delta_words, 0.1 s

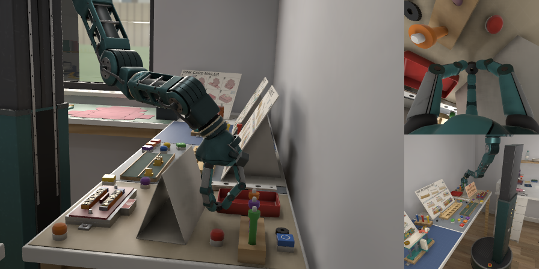R 45 317 822, 1 100 0, -100 1 3, 22, tips 0 -18 152, 16 9 152, -18 10 151. Base. Camera 372, 1 20 98, 100 -4 0

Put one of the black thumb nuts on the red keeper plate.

R left 27 up 54 near 2 cw 5 close 15t500515493i481489489m519489489 B500500500
